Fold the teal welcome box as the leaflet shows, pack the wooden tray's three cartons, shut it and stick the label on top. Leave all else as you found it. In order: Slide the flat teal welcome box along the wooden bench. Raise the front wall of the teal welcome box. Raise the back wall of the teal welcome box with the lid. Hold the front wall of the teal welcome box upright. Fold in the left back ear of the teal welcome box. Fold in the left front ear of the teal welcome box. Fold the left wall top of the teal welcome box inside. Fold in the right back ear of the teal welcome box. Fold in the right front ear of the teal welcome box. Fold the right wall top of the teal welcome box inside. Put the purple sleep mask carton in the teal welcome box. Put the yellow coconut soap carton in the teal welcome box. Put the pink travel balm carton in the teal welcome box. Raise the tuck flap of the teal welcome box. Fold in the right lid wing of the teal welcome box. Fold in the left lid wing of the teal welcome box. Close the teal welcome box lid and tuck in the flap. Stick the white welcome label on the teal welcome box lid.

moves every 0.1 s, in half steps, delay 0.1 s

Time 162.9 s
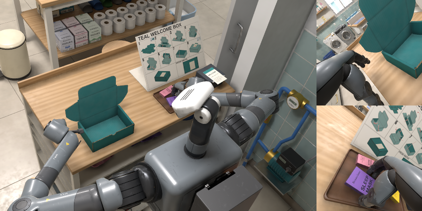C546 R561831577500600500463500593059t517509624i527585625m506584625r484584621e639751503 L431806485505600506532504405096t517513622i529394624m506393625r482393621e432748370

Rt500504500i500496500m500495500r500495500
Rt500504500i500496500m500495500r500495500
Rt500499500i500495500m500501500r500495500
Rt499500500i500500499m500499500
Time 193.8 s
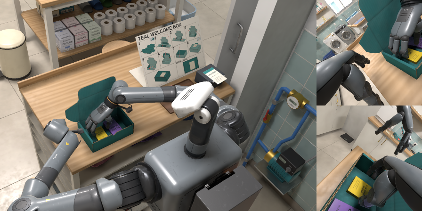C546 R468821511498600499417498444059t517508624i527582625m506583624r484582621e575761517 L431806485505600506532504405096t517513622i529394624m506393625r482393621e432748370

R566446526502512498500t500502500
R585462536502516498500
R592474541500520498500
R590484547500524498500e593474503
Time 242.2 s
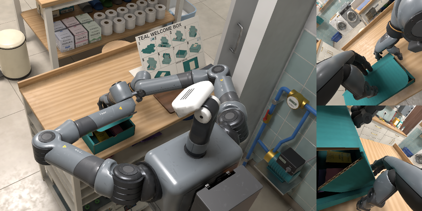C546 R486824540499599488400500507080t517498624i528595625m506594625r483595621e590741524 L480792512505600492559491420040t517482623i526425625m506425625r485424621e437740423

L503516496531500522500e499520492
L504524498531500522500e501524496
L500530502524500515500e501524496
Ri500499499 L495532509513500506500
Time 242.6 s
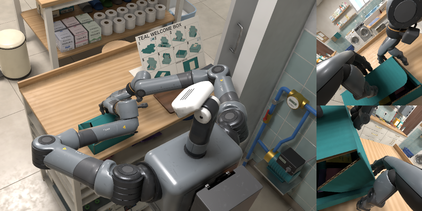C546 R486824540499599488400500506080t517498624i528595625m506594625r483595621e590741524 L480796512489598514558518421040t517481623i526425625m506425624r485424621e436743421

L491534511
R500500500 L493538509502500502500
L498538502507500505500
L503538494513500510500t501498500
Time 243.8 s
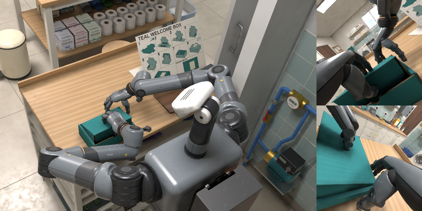C546 R486824540499599488400500506080t517498624i528595625m506594625r483595621e590741524 L481811511474590536553544428042t516482623i526425624m506423624r485427621e439756421

R523472539499506504500 L502502498489502493500t500501500i500501500m500501500r500501500
R539462552499514506500 L501500496485502490500i500499500m500499500r500499500
R547466541495522511500e558474497 L501500496482500488500t500501500i500499500m500499500r500498500
R548472528496528515500i500501500 L503502494485500490500t500498500r500499500
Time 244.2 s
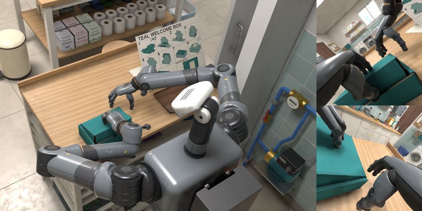C546 R490819546496599487401497512080t517498624i528594625m506594625r483595621e595740524 L481811510478592531554538425047t517486624i526423625m506422625r485426621e439754421

R545474523500530516500 L505506491489500491500t500498500i500500499m500501500r500499500
R546476516502528516500t500502500i500499500r500499500 L507510491491500493500t500505500i501495500m500495500r499492500
R548474512504528516500t500508501i500495501m500498500 L507516489493500495500t500509500i501490500m500491500r499490500
R551476504506528515500t500504500i500495500m500496500r500495500 L507518489496500497500t500505500i501493501m500495500
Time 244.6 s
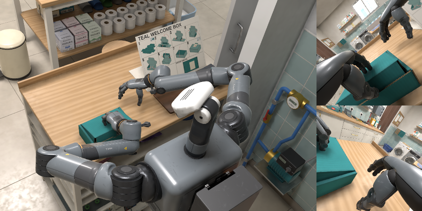C546 R501812552481598490407485535079t517499624i528594625m506594625r483594621e609735522 L483811509484596523556528422054t516488624i527419624m506417624r485421622e438753420

R552476496508528515500t500504500i500498500m500499499 L505522491496500497500t500506500i501491500m500492500r499492499
R553478491510528513500t501513500i500493500m500496499r500495500 L503524494i501494500e502502502
R551478488511528511500t500502500i500498500m500496500r500496500 L503526496496500499500t500504500i501493499m500495500
R539482489511522509500t500502500i500497500m500495501r500495500 L502522498i500499500r500498500
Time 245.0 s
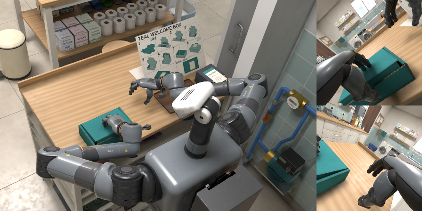C546 R511807552470595501418473551064t517509624i527588625m506591624r484589621e627741514 L484815506485597521556526422070t516495624i528408625m506408624r484411621e438754420

R520492496t500500499m500499501 Li500502500
Rt501518498i499491499m500496499r500498500
Rt500499500i500499500m500498500 Li500503500m500501501
Rt500507500i500495500m500495500 Lm500502501
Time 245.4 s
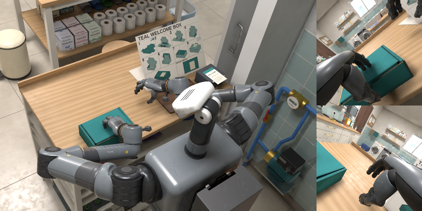C546 R515805551467594507423469556052t518517623i527583625m506586624r484585621e634745509 L484817506485597520557525421072t516496624i528409625m506406624r484410621e439755420

Rt499491500i500503500m500499500
Lm500502501
Rm500501500 L498506500
Rm500501500 L498510500m500503500
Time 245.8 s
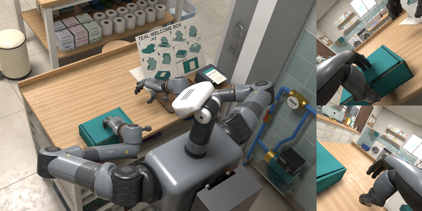C546 R515805551467594507423469556058t517511623i527584625m506584624r484585621e634745509 L484817506485597520557525421071t516496624i528410625m506407625r484410621e439755420

L498512500m500503500
L498512500m500503500
L500512500m500503501
Lm500504501
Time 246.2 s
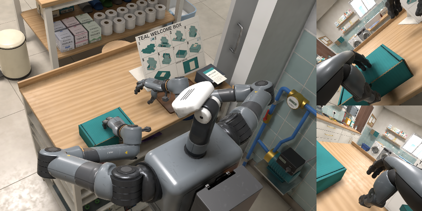C546 R515805551467594507423469556060t516509623i527585625m506585625r484585621e634745509 L484818506485597520556525421071t516496624i527410625m506408624r484410621e439756420

hold
hold
R541502525493502511500t500502500i500498500m500498500r500498500 L500490498
R582504546487502522500t501507500i500497500r500496500 L500472498m500504500
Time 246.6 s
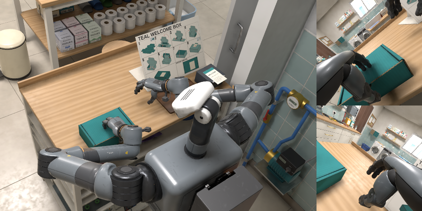C546 R515805551467594507423469556060t516509623i527585625m506585625r484585621e634745509 L484818506485597521556526422071t516496624i527410625m506408625r484410621e439756420

R603506554485500526500t500503500i500498500r500498500 L498450498m500501499
R603506550489500528500t500505500i500497500m500498500r500495500 L493440495500504500500t500498500i500503500m500502499r500503500e482464486
R603506548493502525500t501517498i499490499m500494499 L464440488498516498500t501497500e466442456
R600508544496504521500t500503500i500495500m500495500r500495500 L435444480496526497500t501486500i499508500m500504500r501506500
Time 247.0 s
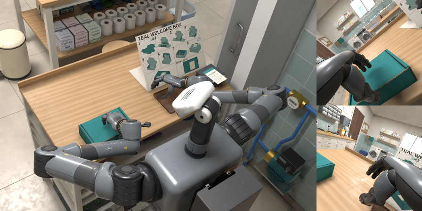C546 R534805561451587499430461560053t517513623i527582625m506583625r484582621e644743501 L484810506486597520556525421068t516496624i527411625m506411624r484410621e437752418

R598508540502504518500t500502500m500498500 L418458476494532497500t500497500i500504500m500504500
R599508536508506515500t500504500i500496500m500497500r500497500 L416472474494534497500t500497500i499505500m500505500r500505500
R603508532511508511500t500498500i500499500m500498500 L416484476494534497500t500499499i500503500m500505500r500505500
R606508527513512508500t500501500i500498500m500499500r500498500 L421492481494534499500t500492499i500505500m500501500r501506500
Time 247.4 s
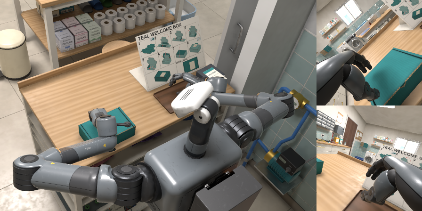C546 R558807571439579503439450562038t517522623i526575624m506578624r485577621e650745494 L466800500493598518534520408056t517489624i527418625m506417624r484417621e429738399

R607508521517512506500t500496500m500498500 L447494492492534499500t501479497i499512499m500505499
R607508515519514506500t500499500i500499500m500498500r500498500 L472494503490534497500t500498500i500504500m500504500r500503500e501456488
R606510511521514504500t500501500m500499500r500498500 L485494512490534497500t500500501i500502500m500505500r500503500e503458512
R608510509523516503500t500510499i500495499m500498500r500497500 L486494514490534499500t499503502i500501501m500504501r500505500
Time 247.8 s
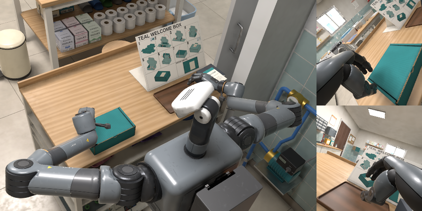C546 R581808576436575519447440560039t517520623i526574625m506575624r485575621e656747485 L456798499499599513510513401037t517478623i526426624m506422624r485422621e428728388

R606510509524518501500t500500501i500500501m500500501r500498500 L487494512490534501500t500499500m500504500
R606512509524520501500t500508499i500495500m500497500r500498500 L485494512488534503500t500496500i500505500m500505500r500505500
R604512511525522503500t500497500i500500501m500498500 L483494512488534503500m500505500r500504500
R603514516527522503500t500502500i500498500r500499500 L483492512488534503500t500494499i500504499m500501500r500505500
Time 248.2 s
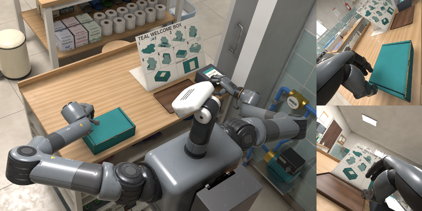C546 R604810579439568540456429555031t517525623i526571625m506574625r485572621e660753474 L454797501500600506485506401034t517478624i526429625m506427624r485428621e429719393

R598518524527524503500t500496501i500501500m500498500 L485494512488534503500t501482496i499511498m500504499
R591522535527526503500 L488494514490534503500t500497500i500504500m500504500r500504500
R575532549527526505500 L488494516490534503500t500499501i500502501r500504500
R551540558523522505500 L490494513490532503500m500504501
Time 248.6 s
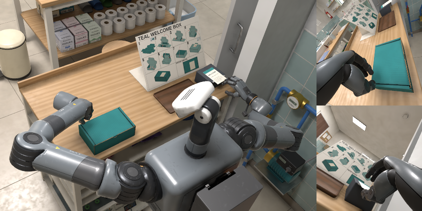C546 R625814586447557563467418546032t517523624i526571625m506572624r485571621e658764469 L451795504499600499461499408018t517468622i525436624m506431624r486433621e431713401

R523528541514514502500 L495496509494522503500t500498500i500502500m500501500
R506510515 Lt501487497i499508498m500504499e503496510
Lt500501500i500500499m500501500
R501496496 Li500498500
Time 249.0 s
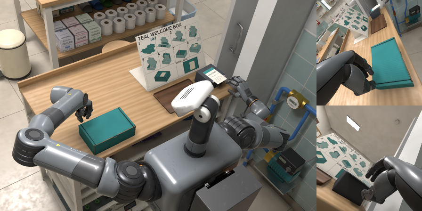C546 R630819593452550572472413541032t517522624i526571625m506571624r485571621e650774475 L450795506497600496449495414011t517465622i525439624m506435624r486435621e432715405

R497498504t500501500i500499500r500498500
R480504533t500505499i500497500m500499500 Li500498501
R465508557t500503500m500498500
R463504557t500504500m500499500r500498500
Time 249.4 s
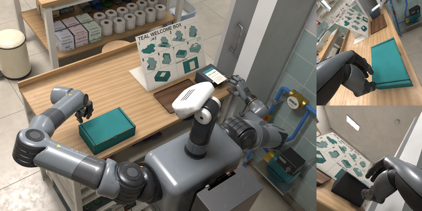C546 R628818595452550572472413541031t517524624i526570625m506571624r485570621e648775477 L450794505497600496449495414020t517471623i525435624m506435625r486435621e432714405

R473500542t501509498i500495499m500497499
R488498520t500501500i500499500m500499500
Rt500498500i500501500m500498500
Rt499495501
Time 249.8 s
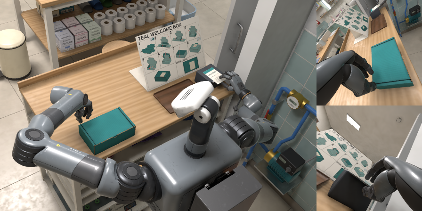C546 R622819605451550572472413541021t517530623i525566624m506569624r486568621e641777485 L450795505497600496450495414020t517471623i525435625m506435625r486435621e432714405

Rt500500501i500497500m500498500r500498500
Rt500504500i500495500m500496500r500495500
R498500500t500505500m500496500
Rt500505500i500495500m500496500r500495500
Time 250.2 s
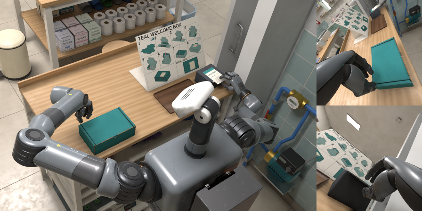C546 R622819604452550572472413541020t517529624i525564625m506566624r486565621e641777485 L450795505497600496450495414020t517471623i525435625m506435625r486435621e432714405

Rt500504500i500495500m500496500r500495500
Rt500504500i500495500m500496500r500495500
Rt500504500i500495500m500495500r500495500
Rt500504500i500495500m500495500r500495500
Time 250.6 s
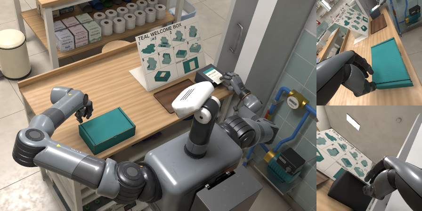C546 R622819604452550572472413541010t517534624i525559625m506561624r486559621e641777485 L450795505497600496450495414020t517471623i525435625m506435625r486435621e432714405

Rt500504500i499495500m500495500r500495500
Rt500505500i500499500m500495500r500495500
Rt500505500m500495500r500496500
Rt500503499i500497499m500499500r500496500
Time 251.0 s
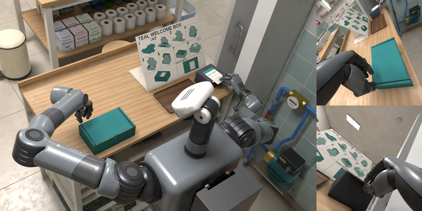C546 R622819604452550572472413541003t517537624i524556625m506556625r487554621e641777485 L450795505497600496450495414020t517471623i525435625m506435625r486435621e432714405

Rt501508497i499493498m500498498r500496500
Rt501515494i499489496m500496497r500497499
Rt502520492i499488495m500494497r500496498
Rm500495498
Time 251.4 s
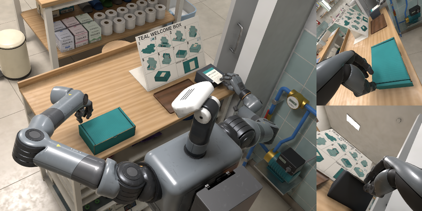C546 R622819604452550572472413541000t517538624i524554625m506555624r487552622e642777485 L450795505497600496450495414020t517471623i525435625m506435625r486435621e432714405

hold
R502502500i499489496
R504492498m500495498
R505478493
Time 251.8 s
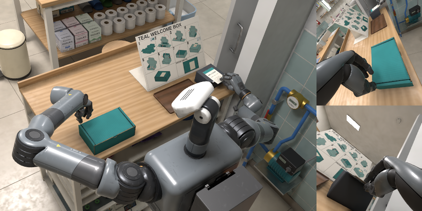C546 R622818604452549572472413541000t517540623i524554625m506554624r487552621e641777485 L450795505497600496450495414020t517471623i525435625m506435625r486435621e432714405

R511466489
R514458482
R514450480
R513446478t503510496i499491496
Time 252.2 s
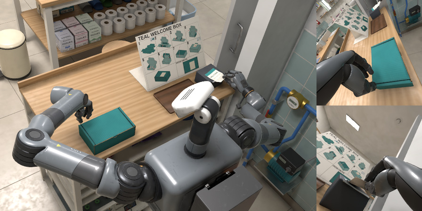C546 R625811602452550572472413541000t516543622i524553625m506555624r487548620e647773481 L450795505497600496450495414020t517471623i525435625m506435625r486435621e432714405

R507434473496502499500t502507498i499492497r500501500e547454456
R492426467491504493500e551448443
R462428466482506488500t502509497
R434440468476508483500t503512495i499491496
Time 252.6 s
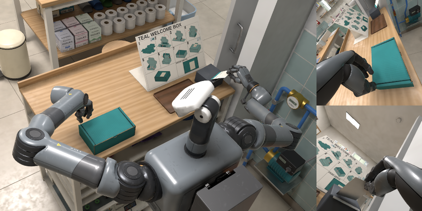C546 R625797596456555570470417547000t517542623i524552625m506554624r487549620e657764471 L450795506497600496449495414020t517471623i525435625m506435625r486435621e432714406

R414452470472510481500t503514494m500495497
R406462473471510479500i499490495
R404470475471510479500m500494497
R403474478470512482500
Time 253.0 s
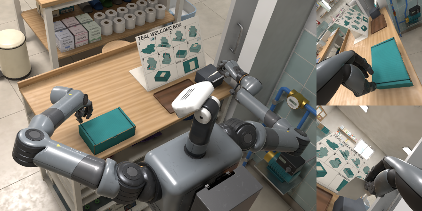C546 R607788589470574560463433564000t517543622i524553624m506554624r487549620e661761462 L450795505497600496450495414020t517471623i525435625m506435625r486435621e432714405

R398476476470512482500
R394478475470510482500
R394480475470510482500e484462581
R396484474472510481500e477448591
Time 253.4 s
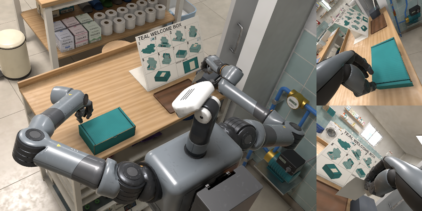C546 R586783583485589543461454580000t517543622i524553624m506554624r487549620e658762471 L450794505497600496450495414020t517471623i525435625m506435625r486435621e432714405

R396486473472510483500
R397488468474508487500
R399488466476508489500
R401490464478506489500
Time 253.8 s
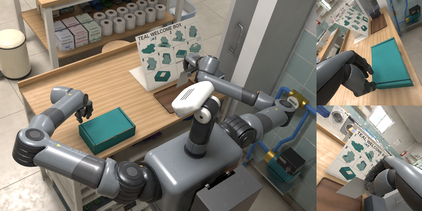C546 R564781576498597525463476590000t517543622i524553624m506554624r487549620e651752490 L450795505497600496450495414020t517471623i525435625m506435625r486435621e432714405

R401490462483504490500
R400494456485504494500
R405496447
R410498439
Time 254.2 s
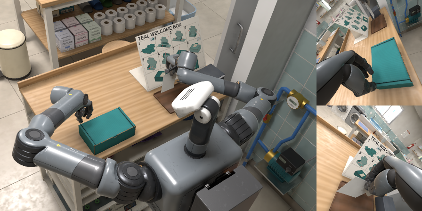C546 R543779567505599513465489593000t517543622i524553624m506554624r487549620e636752506 L450795505497600496450495414020t517471623i525435625m506435625r486435621e432714405

R419504429511498505500
R426508424522496511500
R436514421528494515500t503510496i499490496
R446518424530492516500t503508497i499491497
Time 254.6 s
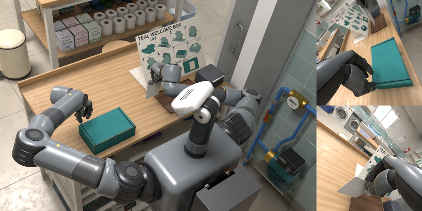C546 R527780554502598521465481592000t517543622i524553624m506554624r487549620e624760511 L450795505497600496450495414020t517471623i525435625m506435625r486435621e432714405

R455520431532492516500t503511496i499490496e489534489
R460520436532492516500t503513495i499489496m500494497e486532488
R460520440532492518500e484536486
R462522440532492518500e482538484
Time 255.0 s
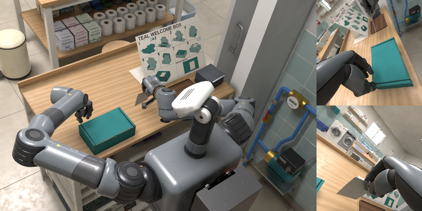C546 R516784538487588545464453581000t517542622i524552624m506554624r487549620e620768509 L450794505497600496450495414020t517471623i525435625m506435625r486435621e432714405

R463522442532492516500e478538485
R463520444530492518500e474536485
R461522446530492518500e470536486
R457524447532492518500e464536486
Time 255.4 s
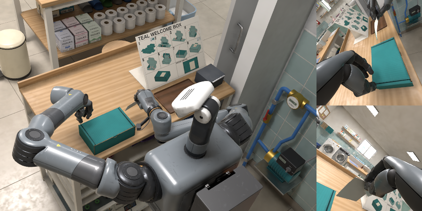C546 R507788526473573563468431565000t517542622i524552625m506554624r487549620e616776506 L450795505497600496450495414020t517471623i525435625m506435625r486435621e432714405

R451524446532492518500e454534486
R445524444530490518500e446534485
R434528442530490518500t502507498i499493497m500496498e434534484
R431528444528492517500t503509497i499492496m500495497e425532481
